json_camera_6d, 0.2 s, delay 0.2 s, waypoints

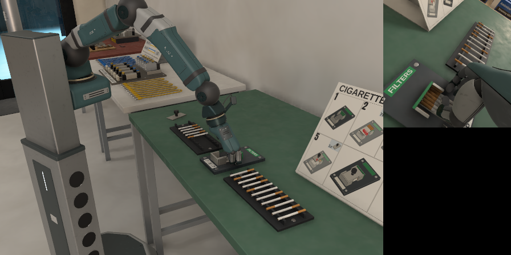R 130 102 1217, 10 67 74, 41 65 -64, 4, tips 18 34 106, 18 62 108, 7 44 71. Base. Camera 590, -6 -92 -38
{"arm": {"position": [0.130, 0.102, 1.217], "rotation": [0.907, -0.367, 0.207, 0.409, 0.648, -0.642], "gripper": 0.004, "thumb": [0.018, 0.034, 0.106], "index": [0.018, 0.062, 0.108], "middle": [0.007, 0.044, 0.071]}, "base": [0.000, 0.000, 0.000]}

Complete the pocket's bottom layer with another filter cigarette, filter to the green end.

{"arm": {"position": [0.128, 0.077, 1.212], "rotation": [0.907, -0.366, 0.208, 0.408, 0.648, -0.643], "gripper": 0.004, "thumb": [0.018, 0.034, 0.106], "index": [0.018, 0.061, 0.108], "middle": [0.007, 0.044, 0.074]}, "base": [0.001, 0.000, 0.000]}
